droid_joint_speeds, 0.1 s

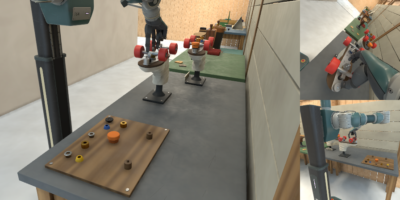R joints 96 44 -100 105 116 -52 -40, 481 -20 1028, -1 2 -100, 0 100 2, 74, tips 15 0 124, 24 89 126, 6 89 126, -10 40 66, -21 39 59. Torso joints 733. Base. Camera 815 -921 1199, -32 86 -40, 93 36 5

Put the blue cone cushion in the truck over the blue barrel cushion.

[0.11, 0.00, 0.02, -0.01, 0.09, -0.07, 0.02, 0.26, 0.000, 0.000, 0.000, 0.000, 0.000, 0.000, 0.000, 0.000, 0.000, 0.000, 0.000, 0.000, 0.000, 0.000, 0.000, 0.004, 0.000, 0.000, 0.00]
